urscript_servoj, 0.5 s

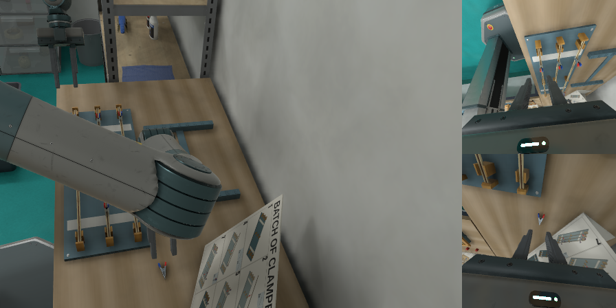R joints 77 40 -119 115 63 -91 2, 443 -335 82, -8 -48 -87, 99 -14 -1, 36. L joints 69 82 -111 126 -73 39 103, 327 286 153, -9 -64 -76, 99 -14 0, 40. Torso joints 863. Base. Camera 271 -829 917, 38 62 -69, 90 -41 14
servoj([1.3378, 0.7059, -2.0811, 2.0023, 1.1059, -1.5833, 0.0319]) # right
rq_move(184) # right
servoj([1.2081, 1.4229, -1.9290, 2.1955, -1.2737, 0.6792, 1.7971]) # left
rq_move(175) # left
set_torso([0.863])
set_base([0.000, 0.000, 0.0000])

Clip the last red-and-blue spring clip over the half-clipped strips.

servoj([1.2332, 0.4799, -2.1414, 1.7771, 1.1285, -1.7502, 0.1088]) # right
servoj([1.2077, 1.4239, -1.9294, 2.1976, -1.2750, 0.6780, 1.7984]) # left
